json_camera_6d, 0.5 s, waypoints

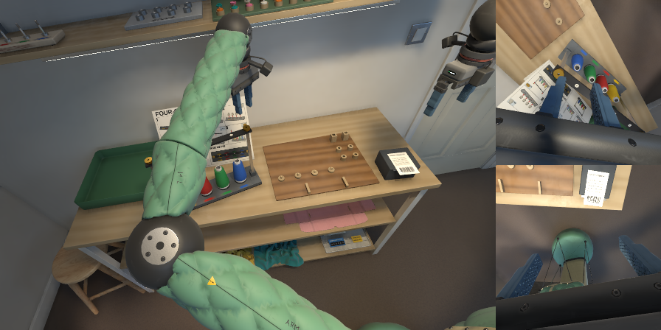R 541 -166 647, 11 66 75, 91 -36 19, 110. L -12 -181 731, 10 66 75, -65 61 -45, 36. Base. Camera 855, -11 -66 -75
{"right": {"position": [0.541, -0.166, 0.647], "rotation": [-0.395, -0.661, 0.639, 0.913, -0.362, 0.190], "gripper": 0.110}, "left": {"position": [-0.012, -0.181, 0.731], "rotation": [0.751, 0.443, -0.490, -0.653, 0.612, -0.447], "gripper": 0.036}, "base": [0.000, 0.000, 0.000]}

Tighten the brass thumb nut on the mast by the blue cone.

{"done": true}
